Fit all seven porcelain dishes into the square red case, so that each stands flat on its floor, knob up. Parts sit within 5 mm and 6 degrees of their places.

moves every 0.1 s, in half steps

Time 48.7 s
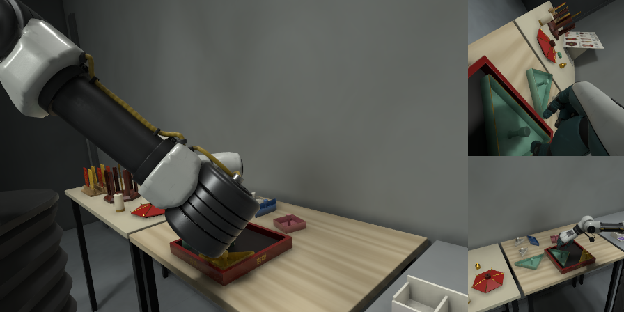C510 R481579461518591536436483575022t515521625i515572625m507544574r490540566l479539559e488533347

hold
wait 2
R498498502
hold
hold
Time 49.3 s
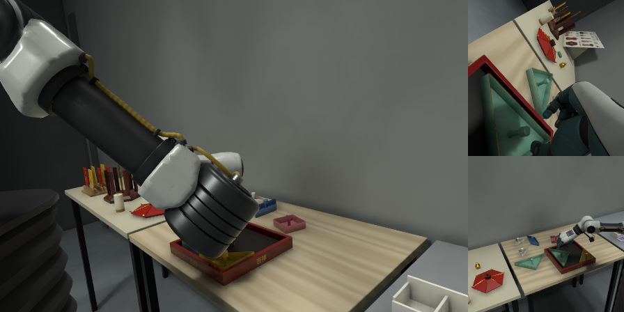C510 R481579461518591536437483575022t515521625i515572625m507544574r490540566l479539559e488534348

hold
R496512499t500506500i500496500
R496528499
R496536499t500505500i500496500
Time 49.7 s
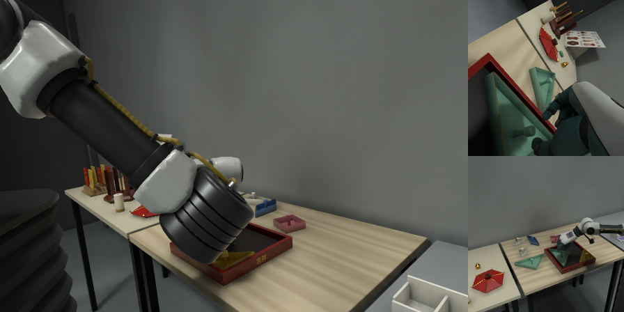C510 R481583461518591536437483575015t515526625i515569625m507544574r490540566l479539559e486535348

R498532498t500505500i500496500
R498522498t500505500i500496500
R498512498t500504500i500496500
R498504500t500504500i500496500
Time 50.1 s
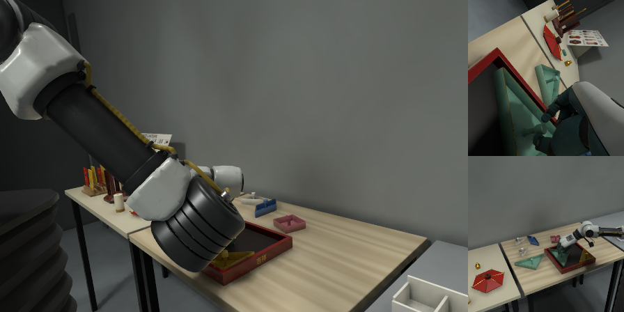C510 R480587461518591536437483575008t515531625i515565625m507544574r490540566l479539559e483538348

Rt500505500i500496500
Rt500505500i500495500
Rt500499500i500495500
Rt500503499i500497499
Rt501509497i501493497m500500498r500500498l500500499
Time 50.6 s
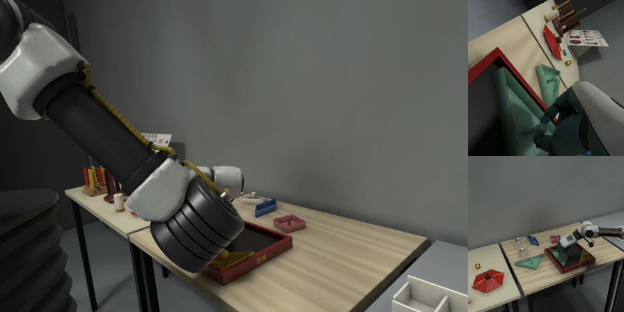C510 R481587461518591536437483575004t515533625i515561626m507544574r490540566l479539559e482538348

Rt501514496i502489496m500500497r500500497l500500497
Rt501514495i502489496m500500497r500500497l501500497
R493496503t501513496i502488496m500500497r500500497
R489494506502498500500m500500497r500500497l501501498
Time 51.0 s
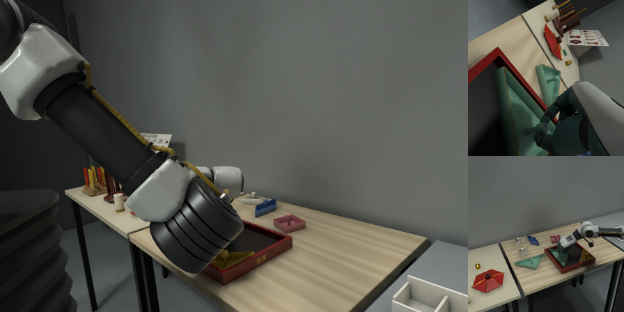C510 R480588461518591536437483575002t515535624i516561625m507544571r490540563l479539557e482539348

R485494507m500500497r500500497l500500498
R483496507500498500500m500500497r500500497l500500498
R485496507m500500497r500501497l500500498
R489496506
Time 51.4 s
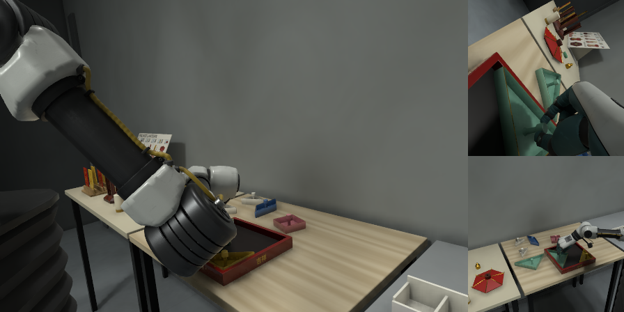C510 R478587463518591537436483575002t515535624i516561625m507544566r490541559l479540553e480541349

Rm500500497r500501498l500501498
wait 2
Rt501507498i501494498
Rt499500500i500499500m500500501r500500501l500500501
R498494500t500498500i500502500
